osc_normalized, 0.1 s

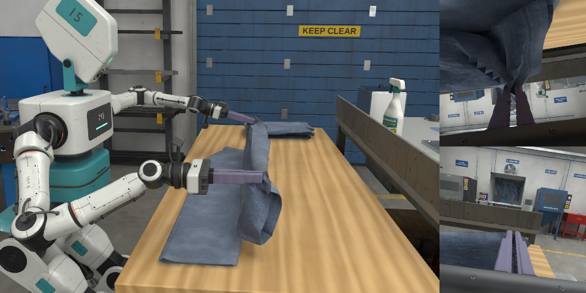R 682 -362 190, 100 6 0, 6 -100 0, 4. L 647 447 170, 97 -4 -24, 4 100 0, 10. Base. Camera 682 -1308 517, -10 96 -26, 99 10 1

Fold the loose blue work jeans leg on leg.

[-0.003, 0.002, -0.028, 0.000, 0.000, 0.000, 0.96, -0.008, 0.000, 0.004, 0.000, 0.000, 0.000, 0.92, 0.000, 0.000, 0.000]
